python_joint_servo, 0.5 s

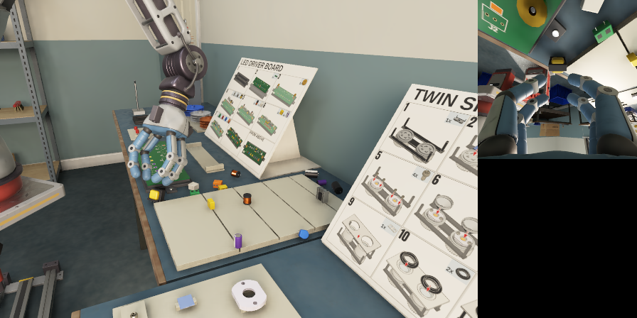R joints 49 28 125 -27 56 67, 452 -316 67, -55 6 -84, -9 -100 -2, 33, tips 18 -24 146, 18 24 147, -18 24 147, -18 -24 147. Torso joints 361. Base. Camera -45 -692 339, 87 32 -37, 35 -94 0
arm.servo_j([0.854, 0.494, 2.183, -0.465, 0.970, 1.169])
arm.gripper.move(0.033)
arm.move_thumb(0.018, -0.024, 0.146)
arm.move_index(0.018, 0.024, 0.147)
arm.move_middle(-0.018, 0.024, 0.147)
arm.move_ring(-0.018, -0.024, 0.147)
torso.move(0.361)
base.move(0.000, 0.000, 0.000)

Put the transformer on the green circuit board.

arm.servo_j([0.796, 0.450, 2.273, -0.676, 0.850, 0.629])
arm.move_thumb(0.018, -0.025, 0.147)
arm.move_index(0.018, 0.025, 0.146)
